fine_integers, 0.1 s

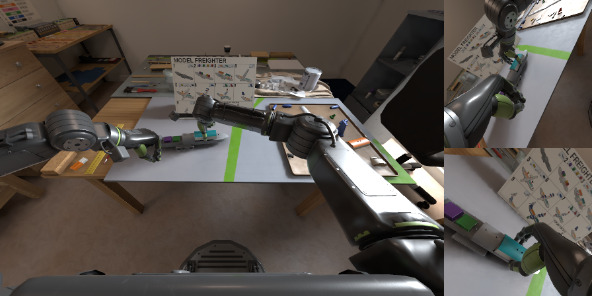R 582 79 71, -1 -1 -100, 99 12 -1, 40, tips 14 19 124, 24 74 125, 6 74 125, -10 43 56, -22 42 51. L 395 223 142, 0 -1 -100, -84 54 -1, 0, tips 15 -41 124, 24 -49 125, 6 -50 125, -10 -41 61, -21 -40 55. Base. Head 0 49. Camera 100 2 535, 65 0 -76, 0 -100 0
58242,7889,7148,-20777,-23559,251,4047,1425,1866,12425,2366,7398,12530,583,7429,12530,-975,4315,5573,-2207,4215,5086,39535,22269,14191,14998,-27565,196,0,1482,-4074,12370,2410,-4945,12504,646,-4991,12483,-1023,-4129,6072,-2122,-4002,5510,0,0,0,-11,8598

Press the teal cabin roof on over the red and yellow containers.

58253,7992,6940,-20772,-23565,265,2567,1555,3879,12019,2276,6387,12339,612,6496,12209,-983,4336,5554,-2177,4220,5098,39526,22252,14154,14999,-27564,197,0,1500,-4432,12251,2268,-4715,12442,629,-4834,12407,-1045,-4159,6066,-2098,-3951,5514,3,0,1,-15,8598
